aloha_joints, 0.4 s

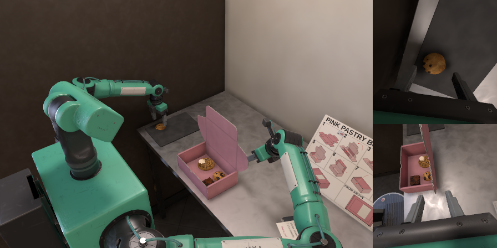R joints 82 32 -80 89 107 -62 -39, 646 -18 239, 0 64 -77, 100 -1 0, 45. L joints 82 71 -102 73 93 -70 14, 571 634 58, 0 0 -100, 22 -98 0, 75. Torso joints 658. Base. Camera -17 -638 1083, 41 68 -61, 83 -55 -7
[1.432, 1.236, -1.786, 1.269, 1.627, -1.222, 0.247, 0.68, 1.429, 0.560, -1.405, 1.546, 1.865, -1.088, -0.683, 0.41, 0.658, 0.000, 0.000, 0.000]

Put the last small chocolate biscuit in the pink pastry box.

[1.390, 1.200, -1.836, 1.221, 1.656, -1.134, 0.230, 0.68, 1.430, 0.561, -1.404, 1.547, 1.865, -1.089, -0.683, 0.41, 0.657, 0.000, 0.000, 0.000]
